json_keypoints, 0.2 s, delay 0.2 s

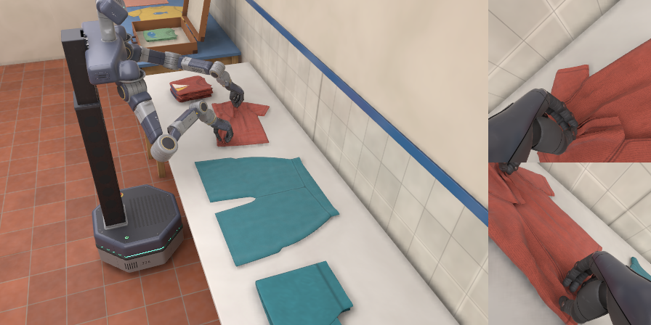R 480 -214 19, 3 1 -100, 100 0 3, 15, tips 15 32 124, 21 62 125, 4 61 125, -13 58 122, -28 59 110. L 629 36 44, -9 0 -100, -100 1 9, 0, tips 16 -45 121, 21 -54 124, 4 -56 124, -13 -52 122, -27 -54 109. Base. Camera -13 -1881 1226, 27 74 -62, 94 -33 1
{"right": {"points": [476.5, -214.4, 138.6, 462.5, -213.6, 18.2, 497.2, -213.8, 19.1], "thumb": [15.3, 32.3, 123.6], "index": [21.1, 62.5, 125.0], "middle": [4.4, 61.3, 125.3], "ring": [-12.5, 57.6, 121.8], "little": [-27.6, 59.4, 109.6]}, "left": {"points": [639.7, 35.8, 163.3, 619.1, 36.4, 44.7, 639.0, 36.2, 42.9], "thumb": [15.6, -44.9, 121.3], "index": [21.0, -53.9, 124.3], "middle": [3.8, -56.1, 124.1], "ring": [-12.6, -52.1, 121.6], "little": [-27.1, -54.0, 109.3]}, "base": [0.0, 0.0, 0.000]}

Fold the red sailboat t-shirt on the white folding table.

{"right": {"points": [476.6, -214.5, 138.3, 462.6, -213.6, 17.8, 497.2, -213.8, 18.8], "thumb": [15.7, 32.2, 124.1], "index": [21.1, 62.2, 125.0], "middle": [4.4, 60.5, 125.2], "ring": [-12.5, 57.0, 121.8], "little": [-27.6, 59.1, 109.6]}, "left": {"points": [628.8, 36.5, 186.5, 608.0, 37.0, 67.9, 628.0, 36.9, 66.1], "thumb": [16.8, -49.6, 119.5], "index": [20.4, -49.7, 122.9], "middle": [4.0, -54.4, 123.3], "ring": [-12.6, -52.9, 121.5], "little": [-27.5, -54.3, 109.3]}}
